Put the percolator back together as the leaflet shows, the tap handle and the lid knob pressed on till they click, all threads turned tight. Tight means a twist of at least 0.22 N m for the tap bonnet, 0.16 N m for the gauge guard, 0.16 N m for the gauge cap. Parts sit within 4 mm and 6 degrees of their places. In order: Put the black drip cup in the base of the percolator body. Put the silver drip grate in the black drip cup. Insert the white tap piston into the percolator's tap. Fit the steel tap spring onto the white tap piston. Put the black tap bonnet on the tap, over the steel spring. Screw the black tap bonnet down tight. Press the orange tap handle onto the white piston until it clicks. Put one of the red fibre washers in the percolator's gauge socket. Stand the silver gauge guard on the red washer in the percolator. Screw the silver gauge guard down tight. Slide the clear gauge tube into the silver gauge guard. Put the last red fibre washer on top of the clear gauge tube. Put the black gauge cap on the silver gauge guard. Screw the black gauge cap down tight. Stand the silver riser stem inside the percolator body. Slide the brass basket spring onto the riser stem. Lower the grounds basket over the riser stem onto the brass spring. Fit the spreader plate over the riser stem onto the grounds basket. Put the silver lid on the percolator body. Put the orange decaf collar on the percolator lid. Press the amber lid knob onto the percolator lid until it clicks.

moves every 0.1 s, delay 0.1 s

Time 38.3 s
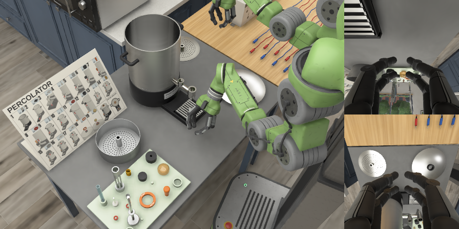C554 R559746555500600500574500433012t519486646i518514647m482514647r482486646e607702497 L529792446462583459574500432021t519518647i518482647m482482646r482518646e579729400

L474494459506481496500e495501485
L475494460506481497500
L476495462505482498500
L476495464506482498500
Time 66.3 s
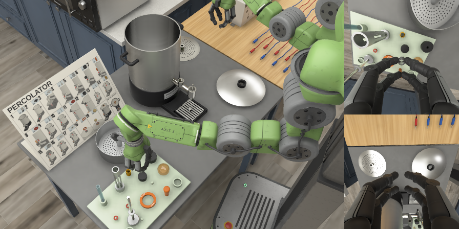C554 R559746555500600500574500433012t519486646i518514647m482514647r482486646e607702497 L480775402507600496549501587009t519512646i518487646m482494645r482506645e551713388

L534487547501518499500
L533488548501518499500
L532488548500519499500
L530488547500520499500e509497513
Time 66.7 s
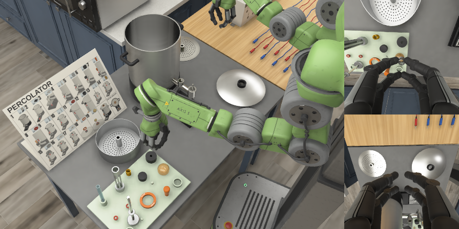C554 R559746555500600500574500433012t519486646i518514647m482514647r482486646e607702497 L493769421505600494569501572009t519512646i518487646m482494645r482506645e560711392

L530488547500520498500e506497514
L529488546501520498500e504496515
L528487548501520499500e502494517
L528487549501519499500
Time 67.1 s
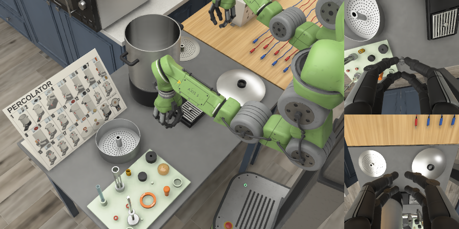C554 R559746555500600500574500433012t519486646i518514647m482514647r482486646e607702497 L505764441504600492587500550009t519512646i518487646m482494645r482506645e563709398

L529487549501518499500
L530487548501516500500
L530488547500514500500
L530489545500512500500
